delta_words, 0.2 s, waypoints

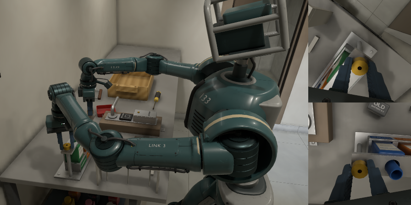R -249 593 996, 0 100 -1, 18 -1 -98, 26. L -279 594 749, 0 100 -1, -95 0 -30, 26. Base. Camera 748, 3 47 88, 100 -6 0

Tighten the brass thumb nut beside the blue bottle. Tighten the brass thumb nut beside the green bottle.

R right 0 cw 17 close 25 L right 0 cw 17 close 26 B500500500
